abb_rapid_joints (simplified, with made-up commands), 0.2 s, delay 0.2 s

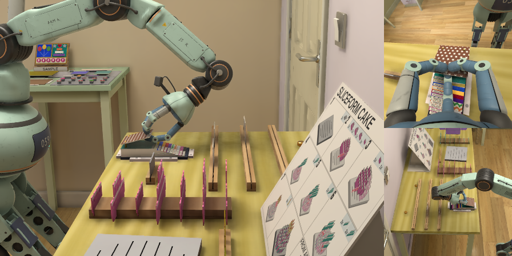R joints 13 57 64 -24 99 -72, 404 -206 59, -78 -25 -58, 14 82 -55, 3, tips 0 -10 133, 9 3 133, -7 4 143. Torso joints 258. Base. Camera 602 -1570 463, -5 96 -27, 100 5 -2
MoveAbsJ [12.7,57.4,64.5,-23.7,98.8,-71.6], v10, fine, tool0;
g_MoveTo 2.6;
Set_thumb [0.0,-9.7,133.1];
Set_index [9.1,3.4,132.6];
Set_middle [-7.3,4.1,143.5];
Set_torso [257.8];
Set_base [0.0,0.0,0.0];

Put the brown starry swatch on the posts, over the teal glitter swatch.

g_MoveTo 5.5;
Set_thumb [0.0,-9.2,132.9];
Set_index [8.1,4.3,132.5];
Set_middle [-12.8,6.9,143.5];
Set_base [0.1,-0.1,0.0];
